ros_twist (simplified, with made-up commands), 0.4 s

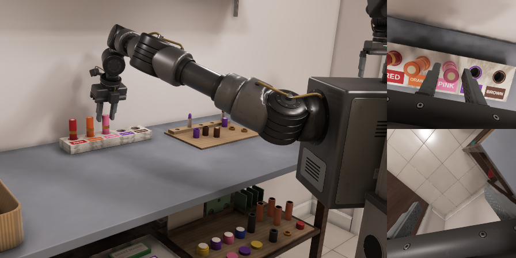R 572 -311 263, 0 0 -100, 0 100 0, 110. L 597 675 91, 26 14 -96, 47 -88 0, 38. Base. Camera -761 623 460, 94 -18 -29, -17 -98 5

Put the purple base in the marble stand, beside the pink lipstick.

right_twist: {linear: {x: 0.000, y: 0.000, z: 0.000}, angular: {x: 0.00, y: 0.00, z: 0.00}}
right_gripper: {position: 0.110}
left_twist: {linear: {x: 0.000, y: -0.024, z: 0.109}, angular: {x: 0.00, y: 0.00, z: 0.00}}
left_gripper: {position: 0.038}
cmd_vel: {linear: {x: 0.000, y: 0.000}, angular: {z: 0.000}}
